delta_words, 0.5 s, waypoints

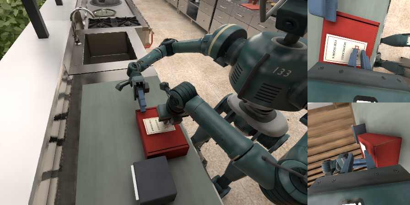R -25 472 463, 25 21 -94, -5 98 21, 33. L 75 496 414, -9 94 33, 97 0 26, 13. Base. Camera 588, 3 69 72, 100 -4 0

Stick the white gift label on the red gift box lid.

R left 14 up 42 away 50 ccw 1 open 43 L left 20 up 10 near 6 tipaway 0
